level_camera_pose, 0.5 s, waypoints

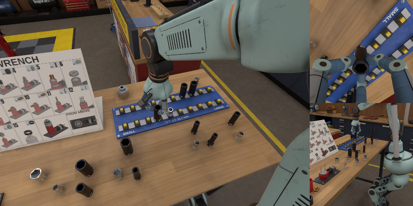R 10 430 347, -1 100 0, -48 -1 88, 20, tips 0 -19 145, 15 9 144, -16 9 144. Base. Camera 565, 0 75 66, 100 0 0
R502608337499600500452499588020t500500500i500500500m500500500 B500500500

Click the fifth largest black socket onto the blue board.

R515607363499600501431499573006t500519490i476487484m524486484
